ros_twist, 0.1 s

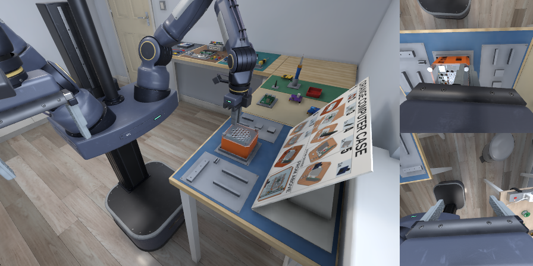R 362 -299 273, 0 0 -100, 0 -100 0, 110. L 454 211 83, 0 0 -100, 4 100 0, 10. Base. Camera 716 -311 484, -50 60 -62, 78 62 -4

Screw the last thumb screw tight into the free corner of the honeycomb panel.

right_twist: {linear: {x: 0.000, y: 0.000, z: 0.000}, angular: {x: 0.00, y: 0.00, z: 0.00}}
right_gripper: {position: 0.110}
left_twist: {linear: {x: 0.002, y: 0.000, z: -0.004}, angular: {x: -0.01, y: 0.00, z: 1.15}}
left_gripper: {position: 0.025}
cmd_vel: {linear: {x: 0.000, y: 0.000}, angular: {z: 0.00}}
